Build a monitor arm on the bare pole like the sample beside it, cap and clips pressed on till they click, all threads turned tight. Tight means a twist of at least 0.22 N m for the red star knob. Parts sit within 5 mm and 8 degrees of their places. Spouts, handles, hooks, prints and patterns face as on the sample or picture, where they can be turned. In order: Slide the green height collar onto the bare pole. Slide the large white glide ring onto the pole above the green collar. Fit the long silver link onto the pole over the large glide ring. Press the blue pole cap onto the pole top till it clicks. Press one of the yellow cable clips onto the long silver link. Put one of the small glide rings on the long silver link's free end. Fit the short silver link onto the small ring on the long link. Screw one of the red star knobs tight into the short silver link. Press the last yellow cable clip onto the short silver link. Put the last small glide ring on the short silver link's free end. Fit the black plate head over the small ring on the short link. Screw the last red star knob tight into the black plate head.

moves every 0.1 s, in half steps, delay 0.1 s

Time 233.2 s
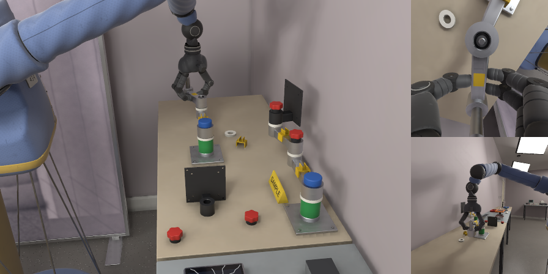C526 R484646632497600502411498455020t500477658i515520660m485520660e482520528

R498500500
R498498502
hold
hold
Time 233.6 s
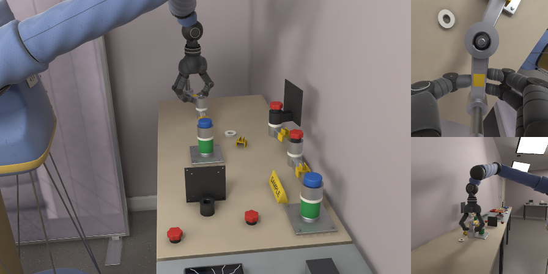C526 R484647632497600502411498455020t500477658i515519659m485519660e482521528

hold
Rt500509495i500492496m500492496
R496500500t500504499i500496499m500496499
Rt500499500i500501500m500501500
R498498502t500498500i500502500m500502500
Rt500497500i500503500m500503500
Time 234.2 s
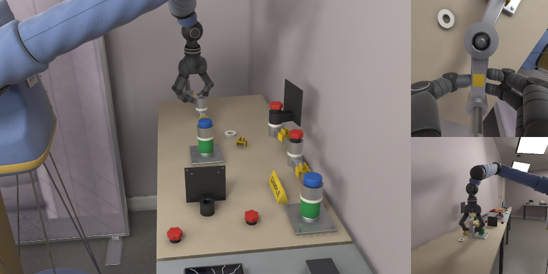C526 R484647632497600502411498455023t500475658i515520660m485520660e482521528

R498496502t500497500i500504500m500504500
R496480500t500492501i500509500m500509500
R498458498t500495500
R500434488
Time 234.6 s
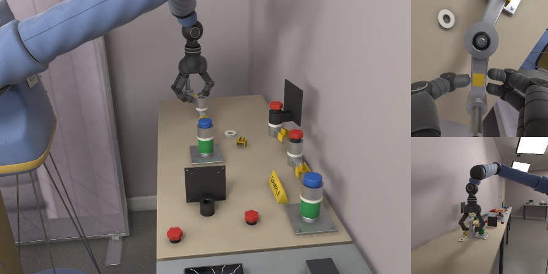C526 R484645632497600502411498455035t500469659i515527660m485527660e482519527

R504420474m500502500
R513430446t500497500i500504500m500504500e487460442
R521452424e493470424
R525480408e499488414
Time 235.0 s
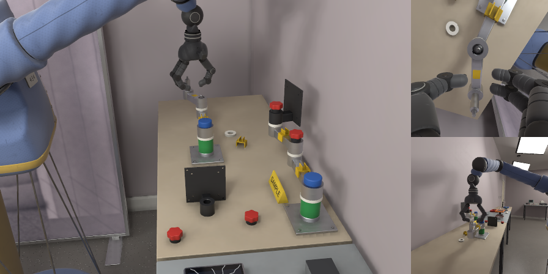C526 R486630624497600502411499455043t500467658i515532660m485532660e479510514

R527502398e503500410
R528512396e501506408
R528512396
R526514396
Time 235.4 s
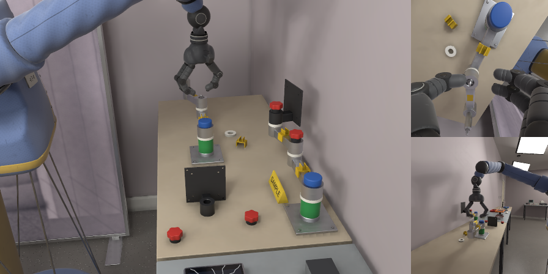C526 R493631602497600502411498455046t500465658i515533660m485534660e479510494

R526512396498500498500
R528512396e489508414
R528512396e485508416
R528514396e483512416
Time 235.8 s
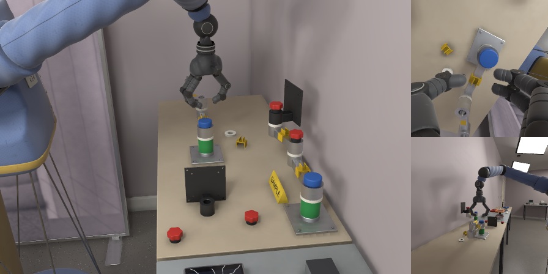C526 R498634582498600502411499455046t500465658i515533660m485534660e478512479

R528514394e481516416
R528512394498500498500e479516418
R528512396e477516420
R528512396e477520424
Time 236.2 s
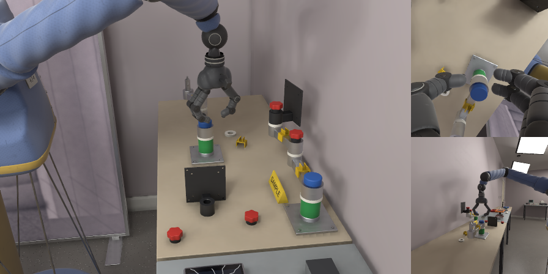C526 R505637557498600502411499455046t500465658i515533660m485534660e472515456

R528512394e475522424
R528512396498500498500e473522426
R528514396e471520430
R528512396e469520432
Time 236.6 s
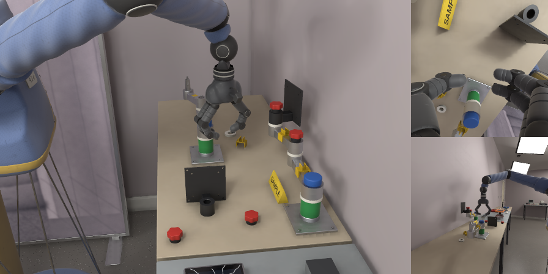C526 R511641535498600501411499455046t500465658i515533660m485534660e465519439

R528512396e467520434
R528512394498502498500
R528512396
R528512396496500498500
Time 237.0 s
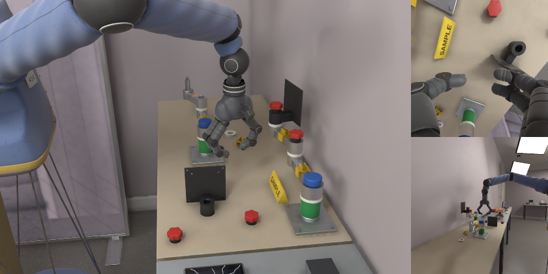C526 R517644515499600501411499455046t500465658i515533660m485534660e460522428

R528516396e471522452
R525528402e475526456
R523544410e483534462
R517564432e494542472
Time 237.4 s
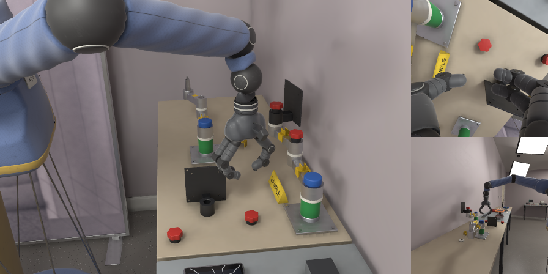C526 R524649491499600501411499455046t500465658i515533660m485534660e452529415

R511576456
R504566480e510550488
R500546496e510552488
R498520502e504538488
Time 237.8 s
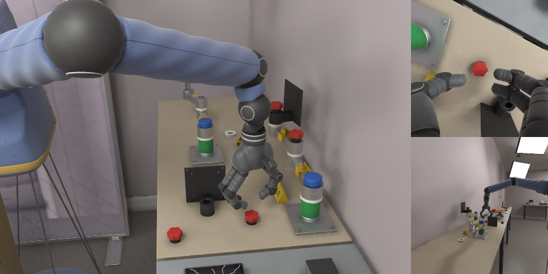C526 R526664482499600500411499455046t500465658i515533660m485534660e453538412

R496504502e502514496
Re500504498
hold
R498500502
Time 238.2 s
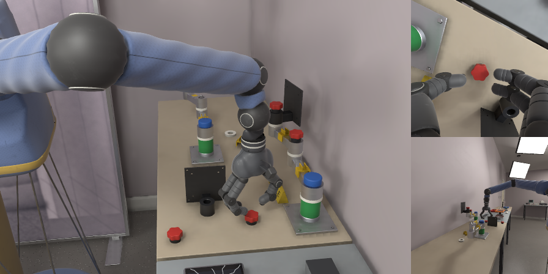C526 R526666482499600500411500455046t500465658i515533660m485534660e453540412

R500508502
R498520502e506528496
R498532500e506546490
R498538500t500502500i500496500m500496500e506546490
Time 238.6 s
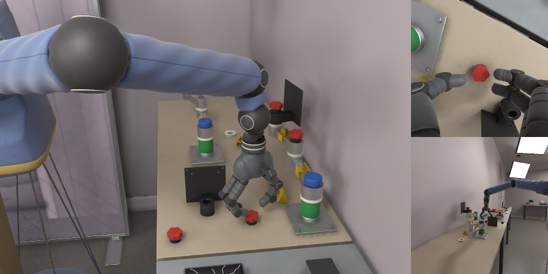C526 R526669482499600500411499455046t500465658i515533660m485534660e454544411

R498532500t500510500i500488500m500488500e508526500
R498520502m500488500
R498508502t500505500i500495500m500495500
R498500504500500498500t500501499i500498499m500497499
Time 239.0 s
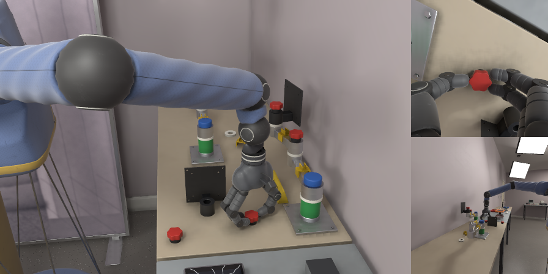C526 R526675482499600500411499455030t500472658i515525660m485525661e455548411

Rt500509495i500491496m500491495
R498500502t500517491i500485493m500485492
Rt500519490i500483492m500483492
Rt500520490i500482492m500482492
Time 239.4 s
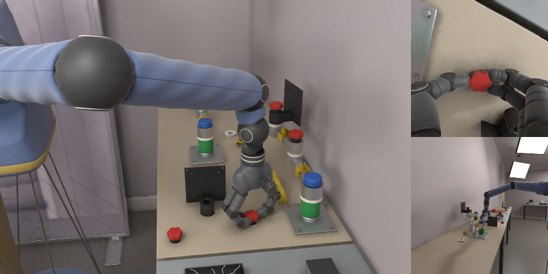C526 R526676482500600500411500455028t500473657i515524659m485524659e455548411

Rt500520491
Ri500483493
R498494502t500519491m500483493
R498480502
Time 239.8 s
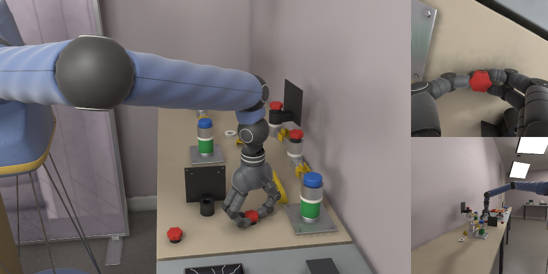C526 R526676482500600500411500455027t500474657i515523659m485523659e455548411

R498460502
R496432506t500517492i500485493m500484493
R494410512m500485493
R490402530500496500500t500516493e496460510
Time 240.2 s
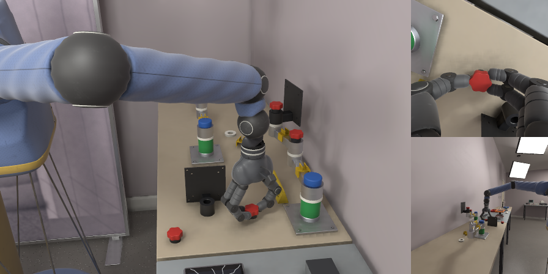C526 R526668482500600500411500455027t500474657i515523659m485523660e454545410

R487404548500490500500i500486494m500486494e504452522
R483418568498480502500
R479434582498472502500
R475454594498468500500t500515493
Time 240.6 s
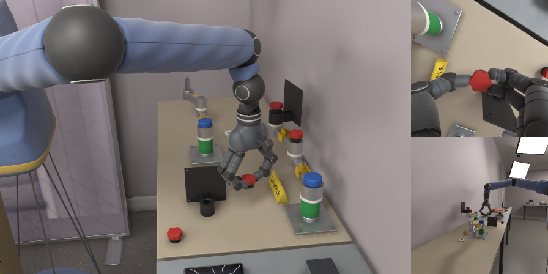C526 R524648494500600500416500446028t500474657i515524660m485524660e455533416

R473468600498464500500e533468557
R470476604498462500500e537468565
R470478606498464500500e537472567
R470480606500464502500e537478569
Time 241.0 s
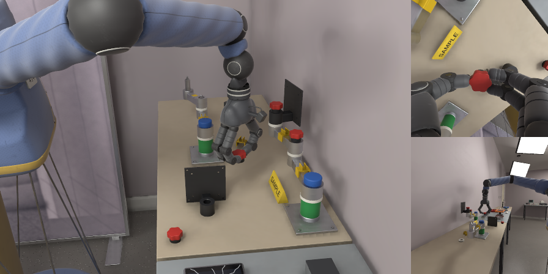C526 R518642514501600498432499426028t500473657i515524660m485524660e462526429

R472480604500464502500e535478571
R472480604500462502500e535478573
R472480604500462500500e533478576
R470480604500464500500e531480578
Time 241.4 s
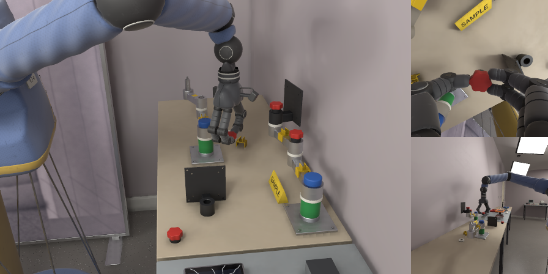C526 R514639533500600497451498413028t500473657i515524660m485524660e468522442

R470480604500464500500e527480580
R470478604498464500500
R472480604498464502500
R472480606500464502500
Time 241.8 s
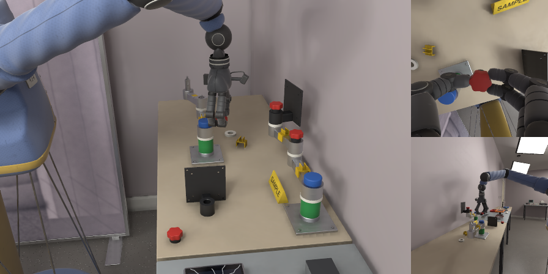C526 R507635557501600496480496402028t500473657i515524660m485524660e475515465

R470482604500464502500e515480588
R471480602500462500500
R470478604500462500500
R472480604498464502500
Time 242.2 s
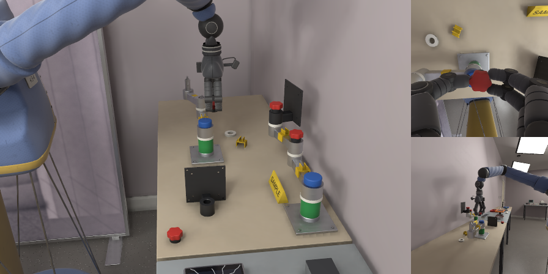C526 R502631579501600495507495400028t500473657i515524660m485523660e477510485

R472480604498464502500
R472480606500464502500e499484596
R473480602500466500500
R473482596500472500500
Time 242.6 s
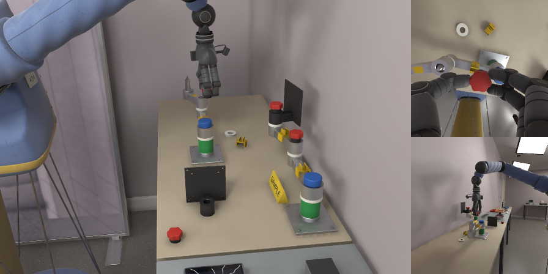C526 R497628598501600494530494405028t500473657i515524660m485524660e477507501

R475488588500480500500
R481506566500490500500
R487524542500496500500
R494528518
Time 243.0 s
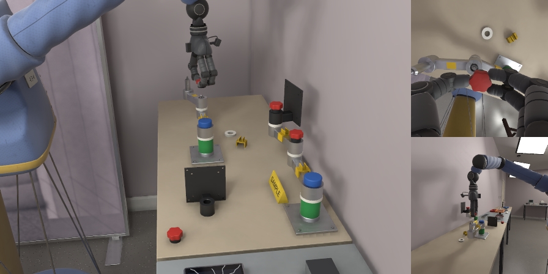C526 R492627617502600493544493411028t500473657i515524660m485523660e476507520

R496524506
R496512502
hold
hold
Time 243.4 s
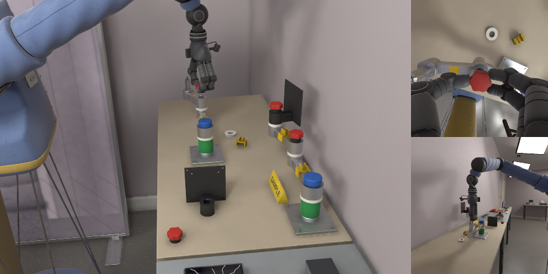C526 R492632618502600494545494411028t500473657i515524660m485524660e478509521

hold
R498506500
R498514498502500500500
R496518498
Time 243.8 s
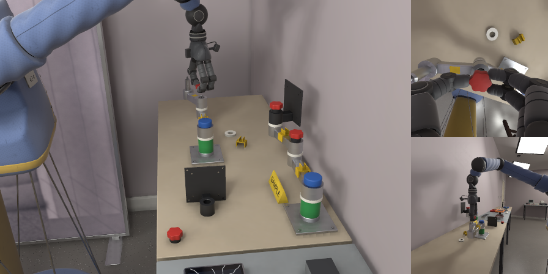C526 R492633618502600494545494411028t500473657i515524660m485524660e478510520

R498514498
R498512500t500514494
R498508502500506500500
R498504502500542500500e508516502
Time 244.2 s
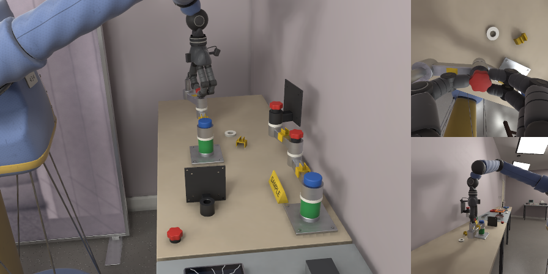C526 R492636618501600495544495410028t500474657i515524660m485524660e479512520

R498502502500582498500
R498502500498602498500
R498502500498604498500
R498502500500602498500
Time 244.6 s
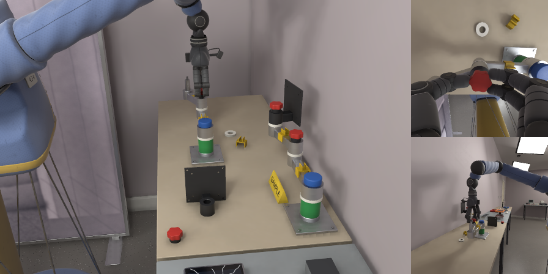C526 R492636618500600495498495400028t500473657i515524660m485523660e481516519

R498502500500602498500t500515494i500485493m500485493e516536490
R498502498498602498500
R496502500498602498500
R496502500500602498500
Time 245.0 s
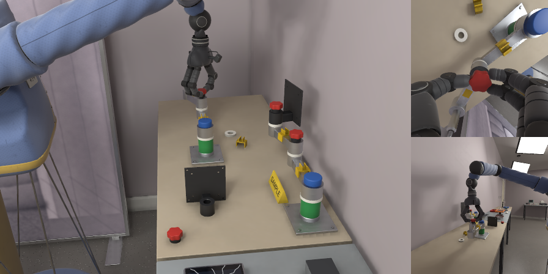C526 R492636618498600495425495434027t500474657i515523659m485523660e485524516

R496502498500602498500e514534488
R496502498498602498500e508520492
R496502500498598498500e498494496
R496502500500592498500
